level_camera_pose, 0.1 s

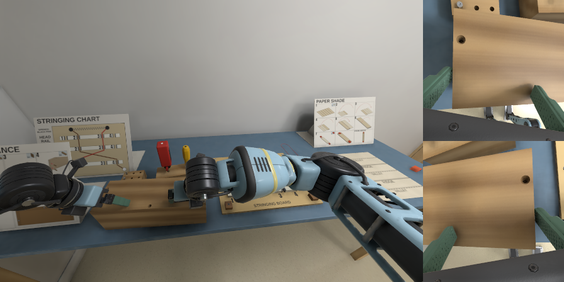R -71 424 280, -24 90 36, 96 16 23, 110. L -330 424 262, 19 90 38, 98 -15 -12, 110. Base. Camera 548, 0 57 82, 100 0 0
R482606320476590536596516523110 L417606316519590538598485488110 B500500500

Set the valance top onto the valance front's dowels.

R484603320477591535596515526110 L416602315520591536598484485070
